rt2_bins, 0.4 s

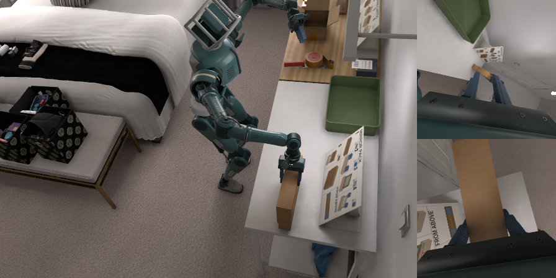R 515 -570 993, 0 -42 -91, -100 3 -1, 66. L 464 205 1173, 43 -78 -45, 34 -32 88, 30. Base. Camera 635 -1440 2491, -29 55 -78, 95 27 -17

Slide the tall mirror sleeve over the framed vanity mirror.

0 128 128 115 131 128 129 123 128 128 128 128 128 128 185 128 128 128
